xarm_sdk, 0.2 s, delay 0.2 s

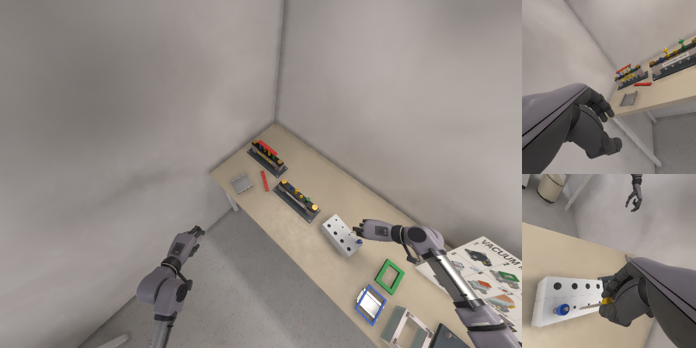R 360 -438 180, 30 -4 -95, 11 99 0, 11, tips 15 33 124, 21 57 126, 5 60 125, -12 42 57, -27 39 52. L 324 255 208, 33 -9 -94, -91 24 -34, 38, tips 15 -20 125, 23 -73 125, 5 -73 125, -11 -40 66, -27 -37 59. Base. Head 0 62. Camera 224 0 968, 47 0 -88, 0 -100 0
right.set_servo_cartesian([360.0, -437.9, 180.2, -179.8, 17.7, 174.0])
right.set_gripper_position(98)
right.move_thumb(15.0, 32.6, 124.0)
right.move_index(21.3, 57.2, 125.5)
right.move_middle(5.0, 60.2, 124.9)
right.move_ring(-11.6, 41.5, 56.5)
right.move_little(-27.4, 38.5, 51.9)
left.set_servo_cartesian([323.7, 255.2, 208.0, -160.0, 0.0, -105.1])
left.set_gripper_position(332)
left.move_thumb(14.8, -20.4, 124.5)
left.move_index(22.8, -73.2, 125.2)
left.move_middle(5.0, -72.6, 125.1)
left.move_ring(-11.3, -39.9, 65.9)
left.move_little(-27.0, -37.2, 59.2)
base.move(0.0, 0.0, 0.0)
head.move(-0.1, 61.9)

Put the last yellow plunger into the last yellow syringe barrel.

right.set_servo_cartesian([360.2, -436.8, 183.1, -180.0, 17.7, 174.0])
right.set_gripper_position(0)
right.move_thumb(17.5, 52.6, 116.7)
right.move_index(20.4, 46.2, 121.3)
right.move_middle(5.0, 50.9, 120.6)
right.move_ring(-11.6, 42.3, 56.0)
right.move_little(-27.2, 38.7, 51.5)
left.set_servo_cartesian([323.7, 255.2, 208.1, -160.0, 0.0, -105.1])
left.set_gripper_position(334)
left.move_thumb(15.1, -20.6, 124.5)
left.move_index(22.5, -73.2, 125.2)
left.move_middle(5.0, -73.3, 124.9)
left.move_ring(-11.5, -39.9, 66.0)
left.move_little(-27.2, -37.1, 59.2)
